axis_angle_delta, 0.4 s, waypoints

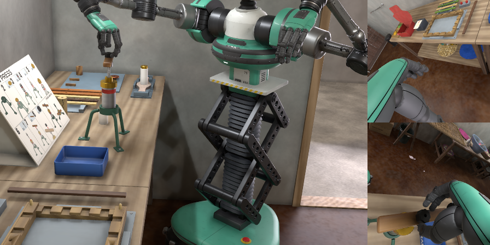R 603 -183 1129, 0 0 -100, -15 99 0, 31, tips 15 24 124, 24 70 125, 6 70 125, -10 40 66, -21 39 59. L 417 397 1198, 0 0 -100, -100 0 0, 96, tips 15 12 123, 21 -106 124, 4 -106 125, -13 -107 122, -28 -104 102. Base. Camera 1637 1009 1472, -73 -59 -35, -65 76 5

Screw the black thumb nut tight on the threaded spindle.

right position: 0.0 0.0 0.0; rotation: -0.91 -0.01 -0.42 0.2; gripper: 2.2; thumb: 0.0 0.3 0.0; index: 0.0 -0.6 0.0; middle: 0.0 -0.7 0.0; ring: 0.0 0.0 0.0; little: 0.0 0.0 0.0
left position: 0.0 0.0 0.0
base: 0.0 0.0 0.0
